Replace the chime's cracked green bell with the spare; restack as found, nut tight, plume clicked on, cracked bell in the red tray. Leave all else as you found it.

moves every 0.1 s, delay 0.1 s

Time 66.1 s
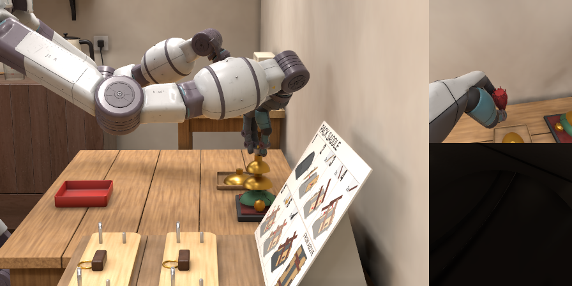C513 R531604691501600501446500584022t522535653i534579655m508577655e443566636 L526588768509591461402500478000t522456653i524426654m509444578e399581831

R500500499499508501500i500501500m500502500e498499488
R499500500499535501500t500498500i500501500m500502500
R499500499500550501500t500495500i500505500m500506500
R499500499501555500500t500493500i500507500m500508500
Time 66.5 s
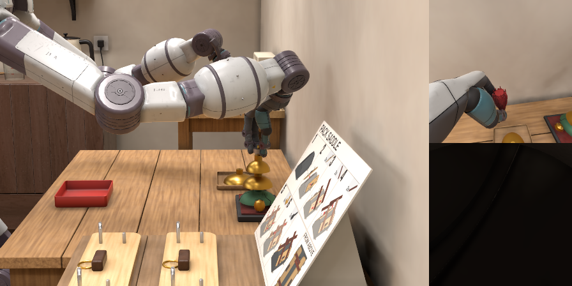C513 R531604691500600499466501594026t522533653i534580655m508579655e443565634 L526588768509591460402500478000t522456653i524426654m509444578e399581831

R499499501501555499500t500495500e459542473
R499499502501555499500t500499500i500503500e457551497
R500499500501555499500m501501500e460549509
R500500499501555499500
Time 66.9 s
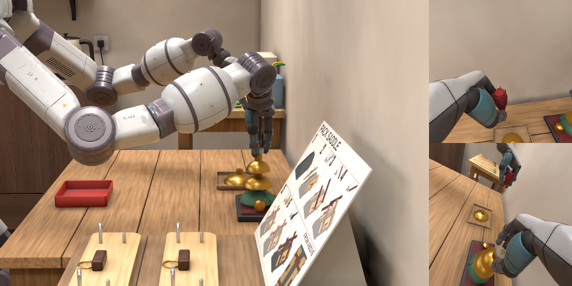C513 R530604692499600500543501590038t522528653i534587655m508586655e428583625 L526588768509591460402500478000t522456653i524426654m509444578e399581831

R500499499500555498500t500504500i500497500m501497500
R500499500500555498500t500506500i500495500m500494500e480526522
R500499501499556499500i500495500
R500499501499557499500t500505500i500494500m500494500
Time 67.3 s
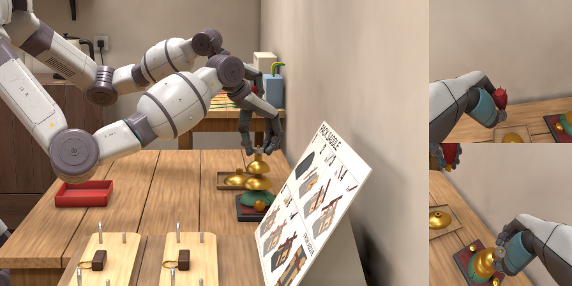C513 R530604691499600501595501532029t522533653i534583655m509583655e416596631 L526588768509591461402500478000t522456653i524426654m509444578e399581831

R500500501499557499500t500504500i500494500m500494500
R500500501498558499500t500501500i500494500m500494500
R501499501498553500500t500499500i500499500m500494500
R500499502498532500500t501505499i499498499m500498499
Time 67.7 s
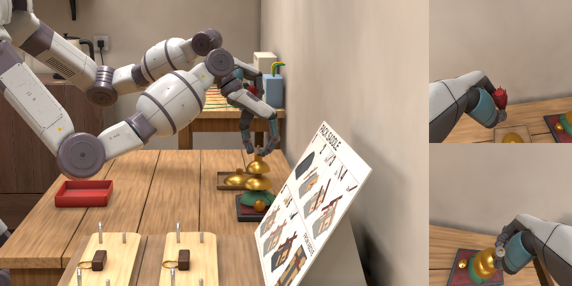C513 R530604691500600502588501452022t521534654i534578655m509577655e416602651 L526588768509591461402500478000t522456653i524426654m509444578e399581831

R500499501498507500500t502512498i499496499m499497498
R500500500498477500500t502517496i499493498m499494496e495502474
R500500500499455500500m499493497
R500500499500444500500t502516496i499492498m500492497
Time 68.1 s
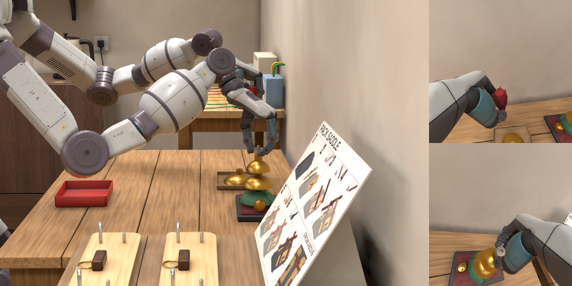C513 R530604691499600499594500466020t521536653i534577655m509577655e416601649 L526588768509591460402500478000t522456653i524426654m509444578e399581831

R500500499501442500500m500492497
R500500499502442500500 Lt501480493
R500500500502443500500
R500500500502444500500
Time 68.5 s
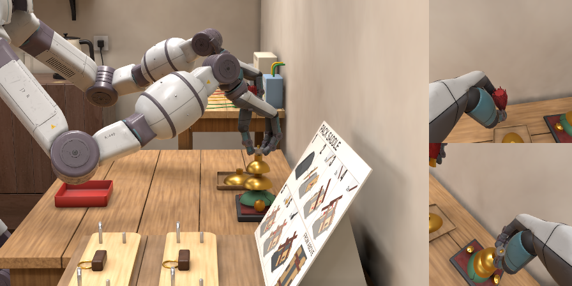C513 R530604691500600498588501547020t521536653i534577655m509577655e417596630 L526588768509591460402500478000t521456653i524426654m509444578e399581831

R501500500502445501500
R501501500502445501500
R501501500501445501500e533468507
R501501500501444501500
